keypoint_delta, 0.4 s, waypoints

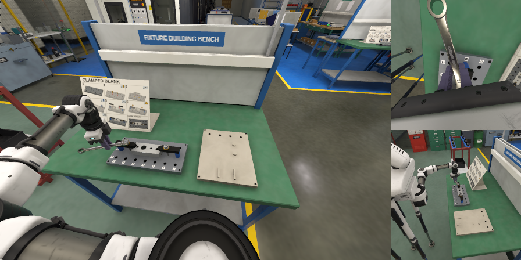R -409 476 388, 0 100 0, -25 0 97, 18. Base. Head 8 44. Camera 553, 0 70 72, 100 0 0

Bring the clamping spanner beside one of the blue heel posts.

R497500523489501518511501485 B500500500
